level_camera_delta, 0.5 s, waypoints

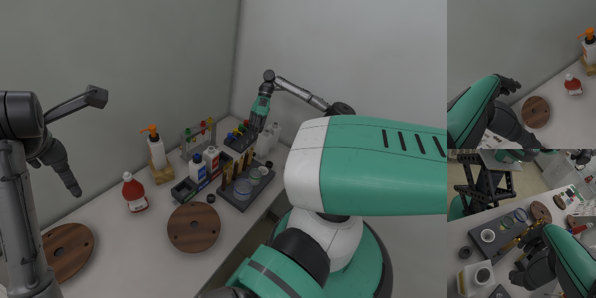R 211 578 771, -1 100 0, -29 0 -96, 44, tips 15 17 125, 21 76 125, 4 76 125, -13 76 122, -27 78 109. L -288 328 255, 1 100 1, 74 0 -67, 96, tips 15 12 123, 21 -106 124, 4 -106 125, -13 -107 122, -28 -104 102. Base. Camera 800, 5 69 72, 100 -7 0

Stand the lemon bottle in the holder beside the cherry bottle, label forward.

R552519528500491499501t500500500m500500500r500500500l500500500 L500500500 B500500500
